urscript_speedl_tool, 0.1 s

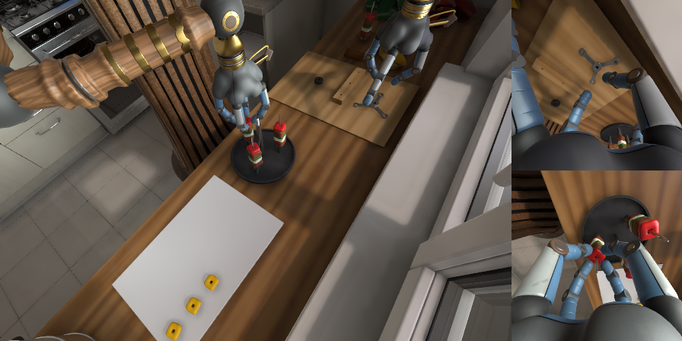R -87 499 472, 0 100 0, -3 0 -100, 30, tips 0 -25 178, 24 0 178, 0 25 178, -25 0 178. L 345 509 610, 0 100 0, 80 0 -60, 36, tips 0 28 179, 146 0 157, 0 -28 179, -146 0 157. Camera 637, -10 86 51, 99 11 0

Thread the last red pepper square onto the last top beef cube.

speedl(in_tool([0.001, 0.000, -0.055, 0.00, 0.00, 0.00]), a=5) # right
rq_move(211) # right
set_thumb([0.000, -0.010, 0.000]) # right
set_index([0.019, 0.000, 0.001]) # right
set_middle([0.000, 0.010, 0.001]) # right
set_ring([-0.016, 0.000, 0.001]) # right
speedl(in_tool([-0.003, -0.005, 0.156, 0.00, 0.00, 0.00]), a=5) # left
rq_move(208) # left
set_thumb([0.000, 0.000, 0.000]) # left
set_index([0.000, 0.000, 0.000]) # left
set_middle([0.000, 0.000, 0.000]) # left
set_ring([0.000, 0.000, 0.000]) # left
